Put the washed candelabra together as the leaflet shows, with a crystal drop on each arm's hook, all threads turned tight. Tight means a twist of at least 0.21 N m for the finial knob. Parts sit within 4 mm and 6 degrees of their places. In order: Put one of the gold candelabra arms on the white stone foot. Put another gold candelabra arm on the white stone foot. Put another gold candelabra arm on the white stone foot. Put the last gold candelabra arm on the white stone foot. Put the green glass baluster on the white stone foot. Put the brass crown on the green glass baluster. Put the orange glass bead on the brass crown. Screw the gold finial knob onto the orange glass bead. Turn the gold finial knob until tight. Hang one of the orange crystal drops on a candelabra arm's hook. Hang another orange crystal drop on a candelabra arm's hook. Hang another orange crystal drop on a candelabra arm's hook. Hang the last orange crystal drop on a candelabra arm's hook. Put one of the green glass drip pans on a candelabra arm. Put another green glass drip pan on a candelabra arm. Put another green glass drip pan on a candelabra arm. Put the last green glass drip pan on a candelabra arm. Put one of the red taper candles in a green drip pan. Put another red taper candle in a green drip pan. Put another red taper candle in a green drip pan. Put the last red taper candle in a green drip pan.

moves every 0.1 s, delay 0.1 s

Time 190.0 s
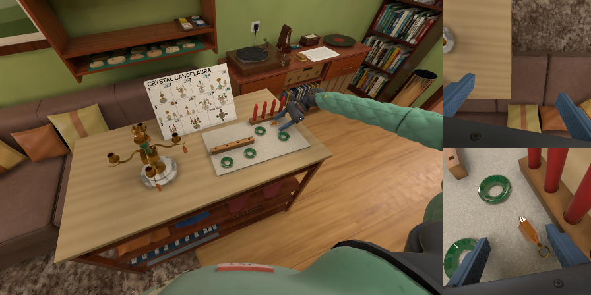C551 R567667426431572494490499600076e649583319 L318537322500600500401500484110e299504193 E491550

hold
R497502499
hold
R498501499500500500460
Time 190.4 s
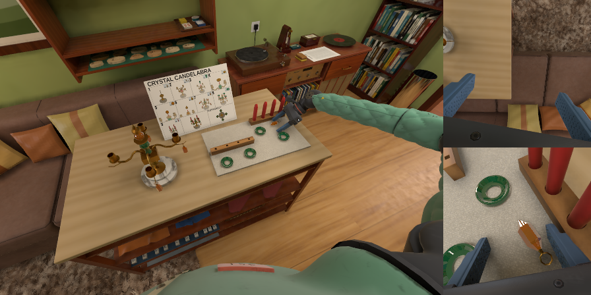C551 R565668426430572494491499600076e648584320 L318537322500600500401500484110e299504193 E491550

R498501499500500500460
R498501499500500499460
hold
hold
hold
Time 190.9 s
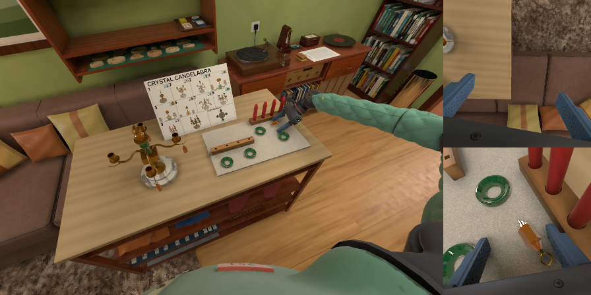C551 R565668426431572494491499600074e648584320 L318537322500600500401500484110e300504193 E491550

R498501500500500500460
R498501500500500500460
R498501500500500500469
hold
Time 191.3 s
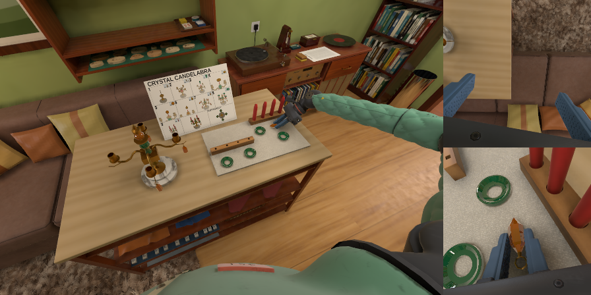C551 R565668426430572494491499600019e648584320 L318537322500600500401500484110e300504194 E491550

hold
hold
R498493499
R496485498
R489480493
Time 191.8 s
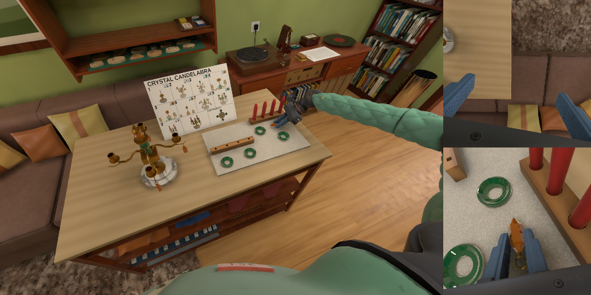C551 R565665425430572494491499600019e649583319 L318537322500600500401500484110e299504193 E491550

R480480487
R469478481
R460476475
R456476472e505497495
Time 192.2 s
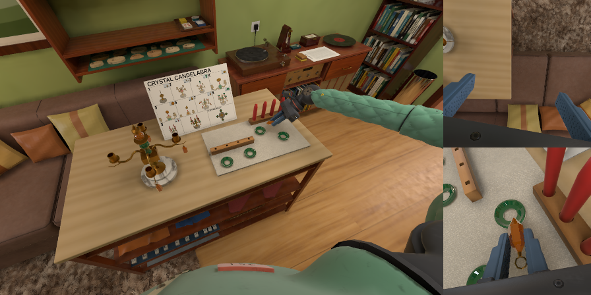C551 R554656418430572495491499600019e651580318 L318537322500600500401500484110e299504193 E491550

R455476471e505496495
R455477471e504498495
R453478470499499500500e504498495
R454479470
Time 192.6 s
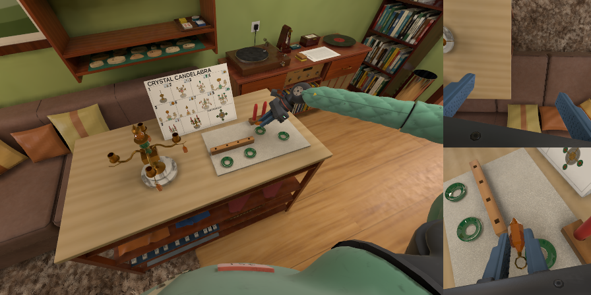C551 R538647408430572495491499600019e651577319 L318537322500600500401500484110e300504193 E491550

R454479470
R454479469500500499500
R455481469500499498500
R454482469501499496500
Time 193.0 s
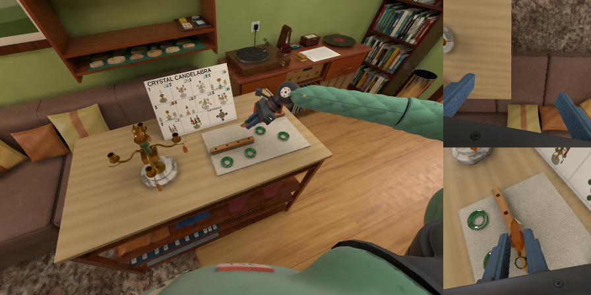C551 R520638395431572494491499600019e649576322 L318536322500600500401500484110e300504193 E491550

R455482469501499495500
R455483469502498493500e498494504
R454483469503497491500e495492508
R455485469503497490500e492492510
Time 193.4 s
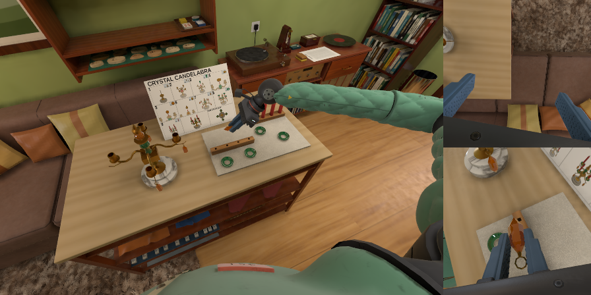C551 R499629382439579496488496599019e639573334 L319536322500600500401500484110e300504194 E491550

R454486468502497490500e491493511
R454486468502498490500
R454486469503498490500
R455488470503497490500
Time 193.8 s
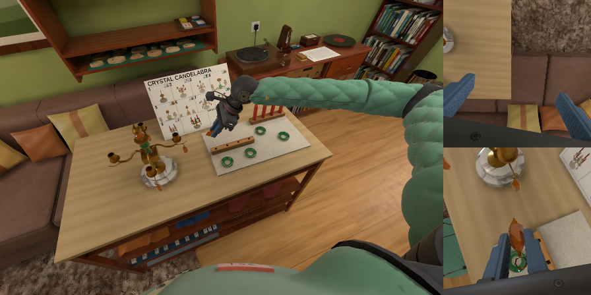C551 R483623370449586497485494599019e627571346 L319536322500600500401500484110e300504193 E491550

R454489469502497490500e482491514
R454489470502497491500e481489513
R454489471503497491500e478487513
R454491471503497490500
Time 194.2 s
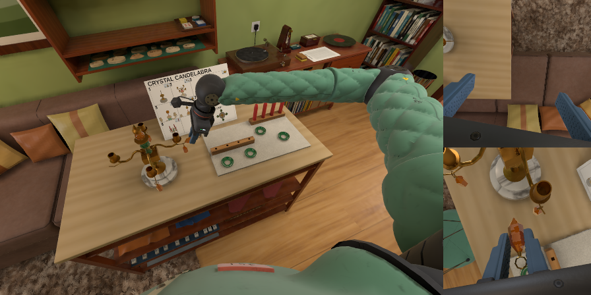C551 R465618358461592499480493598019e604568361 L319537322500600499401500484110e301504193 E491550

R454492472502498490500
R452493472502498490500
R451495473502497490500
R452498474502497491500e470488506
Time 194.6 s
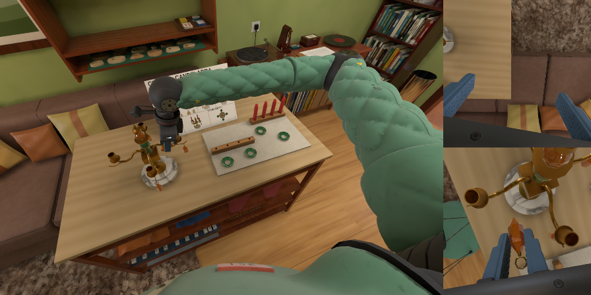C551 R446614346475597501475492597019e574562372 L319536322500600500401500484110e301503193 E491550

R452499476502497491500
R453501478502497491500
R453503479502498491500
R456505483502498492500
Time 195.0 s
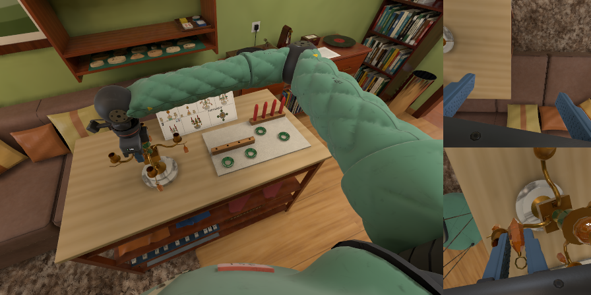C551 R424614335491599504470494595019e535557375 L320537322500600500401500484110e302503193 E491550

R458508486502498493500
R460511489501498493500
R461513491501498493500
R462515494501498493500
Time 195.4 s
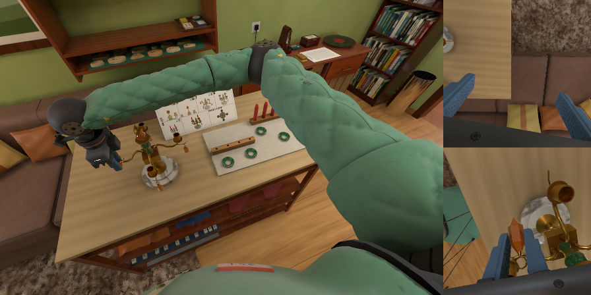C551 R409617330500600505467495594019e518556372 L320537322500600500401500484110e302503193 E491550

R464517497502498493500
R465519501502498494500
R466522503501498494500
R467525507501498494500
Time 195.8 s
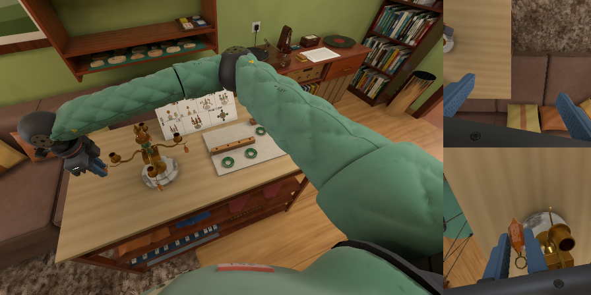C551 R395624330510599507464497593019e498558367 L320537322500600500401500484110e302503193 E491550

R468528511501498493500
R470529515501498494500
R475530516501499496500
R485525515501499498500
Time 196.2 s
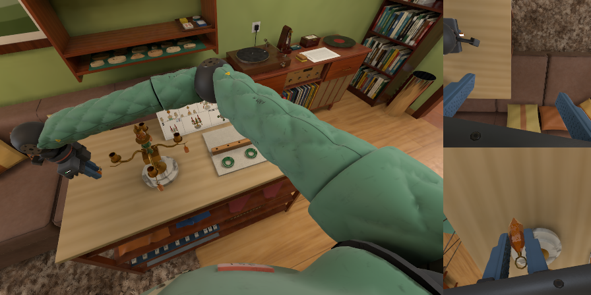C551 R382635334520598508461500592019e483562359 L320537322500600500401500484110e302503193 E491550

R493520513
R497511507
R498506503
hold
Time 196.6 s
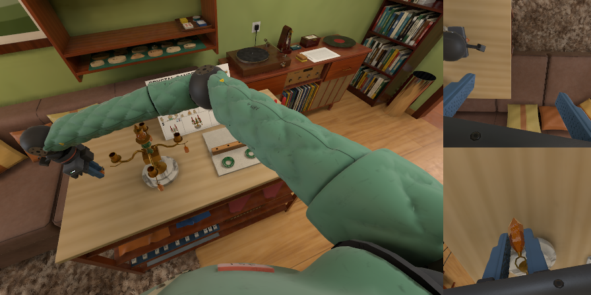C551 R380642339520598509460500592019e480566357 L321537322500600500401500484110e302503193 E491550

hold
R498502500500500499500
hold
R499499500
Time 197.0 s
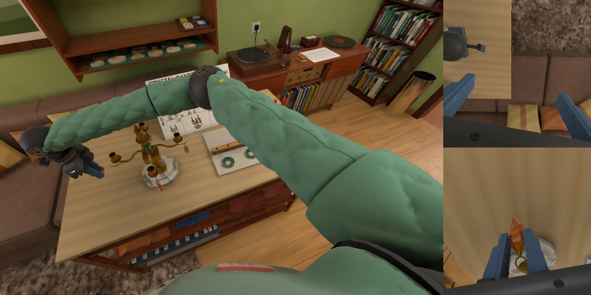C551 R380642339521597509460500592019e480566357 L321537322500600500401500484110e302503193 E491550

R499494501501499499500
R500494502
R503498502502498499500
R504502503501499499500
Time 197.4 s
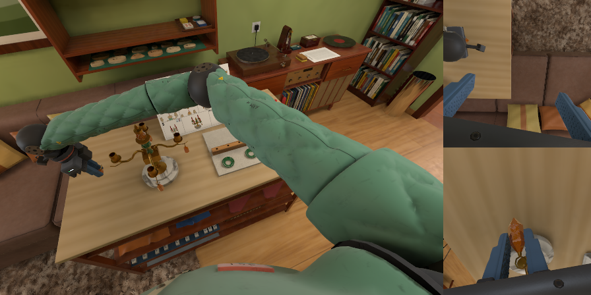C551 R381640339522597511459499591019e480564357 L321537322500600500401500484110e302503193 E491550

hold
R499502501500500499500
hold
hold
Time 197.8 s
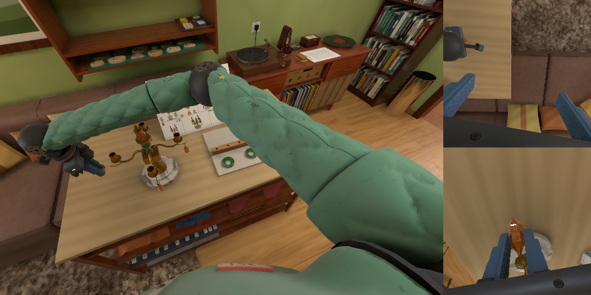C551 R381640340522597511458499591019e480564357 L321537322500600500401500484110e302503193 E491550

R498502500
hold
R498503501
hold
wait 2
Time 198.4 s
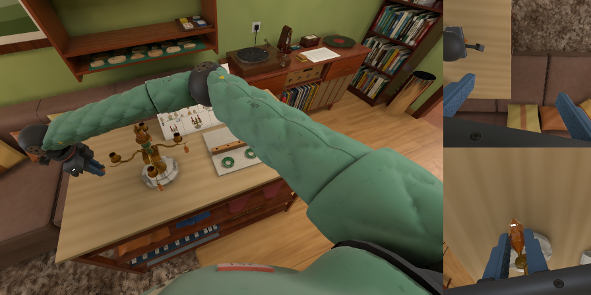C551 R381640340522597511458499591019e480564357 L321537322500600500401500484110e302503193 E491550

R504506502500501500500
R510510505499502499500
R513512506
R511511505
R508511504
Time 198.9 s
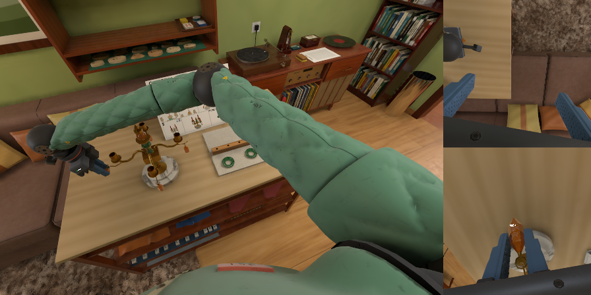C551 R385642341523597510460500592019e483565359 L321537322500600500401500484110e302503193 E491550

R505511503 L495500495
R502508501
hold
hold
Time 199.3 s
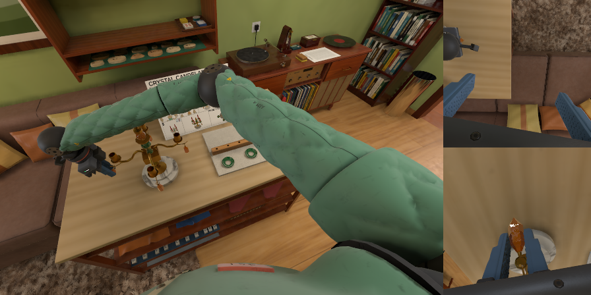C551 R388646342523597510460500592019e485566360 L321537322500600500401500484110e302503193 E491550

hold
R499503500500500500517
hold
hold
hold
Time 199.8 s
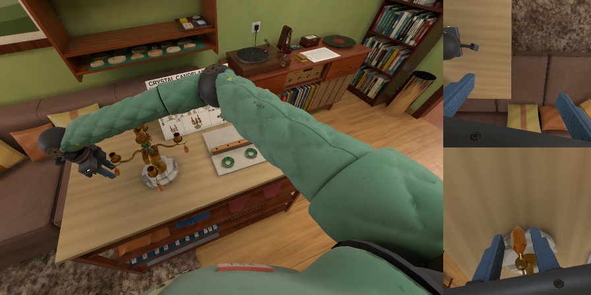C551 R388646342523597510460500592036e486567360 L321537322500600500401500484110e302503194 E491550

hold
hold
hold
R496491500
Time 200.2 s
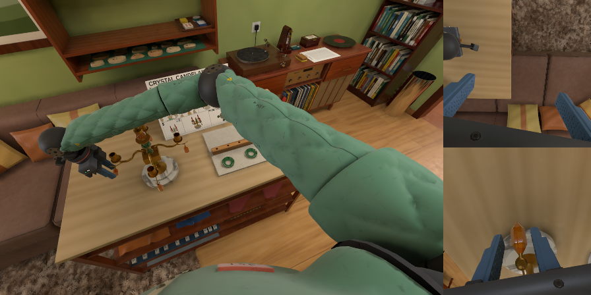C551 R388646342523597510460500592036e486567360 L321537322500600500401500484110e302503193 E491550

R493479498
R491469496
R492465495500500500540
R496464494
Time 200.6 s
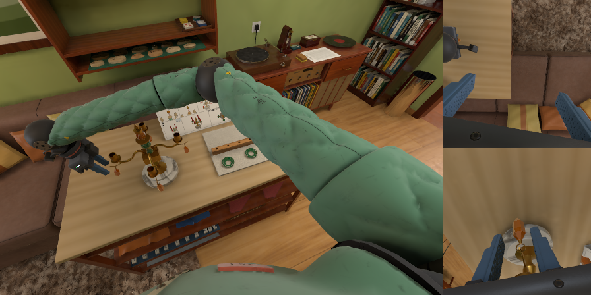C551 R386634341523597510460500592042e484560360 L321537322500600500401500484110e302503193 E491550

R501466493
R507469493
R512473492
R517476491
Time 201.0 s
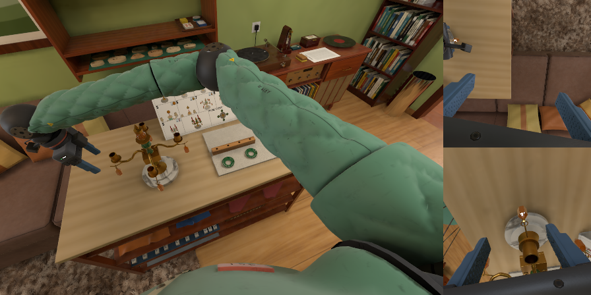C551 R389620338523597510460500592076e487552362 L321537322500600500401500484110e302503194 E491550

R522479490
R528483491
R534487492500502500500
R537492493500503501500
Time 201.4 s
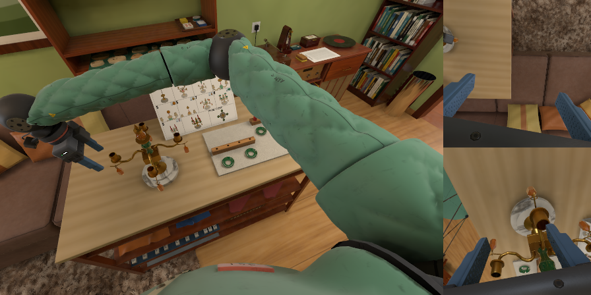C551 R401612334522597510461500592076e496547366 L321537322500600500401500484110e302503194 E491550

R540495494500504502500
R541500496499504502500
R542503498499505502500
R545508501500506502500
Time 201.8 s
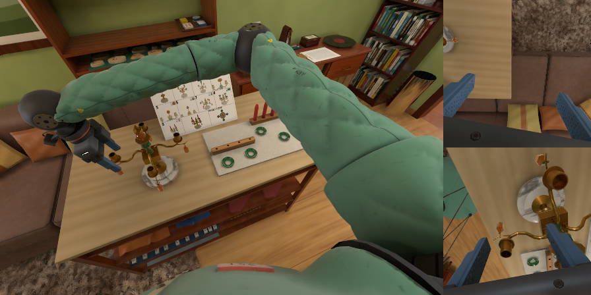C551 R416610332520598509465499594076e508546370 L320537322500600500401500484110e302503193 E491550

R546510503500506502500
R548514506499506503500
R551517509499507503500
R549519511499507503500
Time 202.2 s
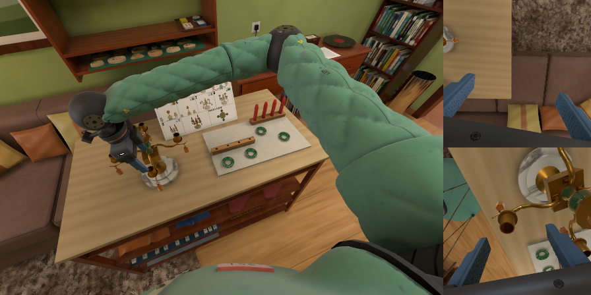C551 R439615335515599507475497597076e536550375 L320537322500600500401500484110e302503193 E491550

R548520513499507503500
R546522515499507503500
R546524517500507503500
R545526519500507502500
